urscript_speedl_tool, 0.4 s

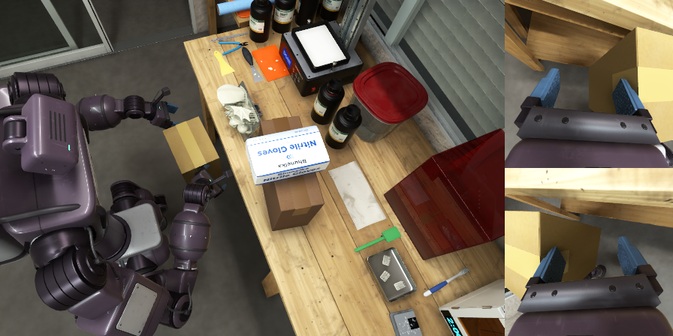R -92 1137 460, 24 74 63, 66 35 -67, 87. L -253 1131 716, 74 65 16, 32 -14 -94, 87. Camera 1898, 4 91 41, 100 -5 0

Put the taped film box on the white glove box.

speedl(in_tool([0.047, -0.033, -0.063, 0.01, -0.01, -0.01]), a=5) # right
rq_move(1) # right
speedl(in_tool([0.063, 0.012, -0.058, 0.00, 0.00, 0.00]), a=5) # left
rq_move(0) # left
